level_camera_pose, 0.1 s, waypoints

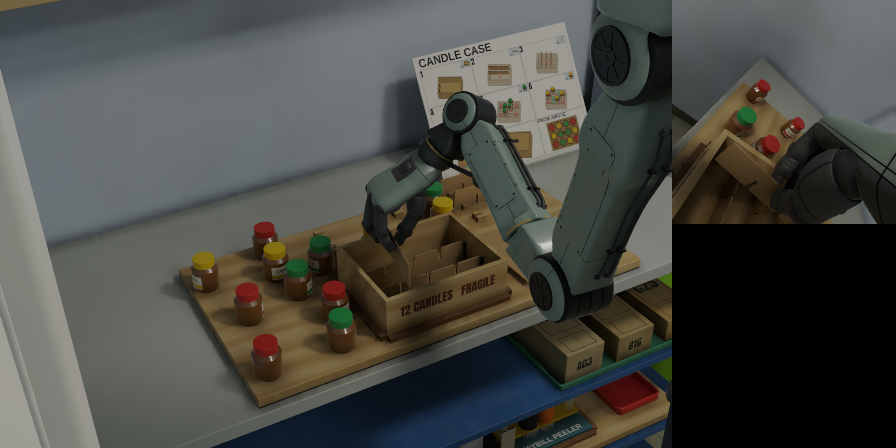R 61 884 1331, -7 98 17, -96 -2 -29, 0, tips 19 48 148, 30 65 150, 7 65 149, -13 51 68. Base. Camera 1860, -2 54 84, 100 5 0
R515721583493598517404498471000t500500500i500500500m500500500r500500500 B500500500

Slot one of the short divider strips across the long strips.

R515724583490598515406495466000t501514495i498492497m500492496
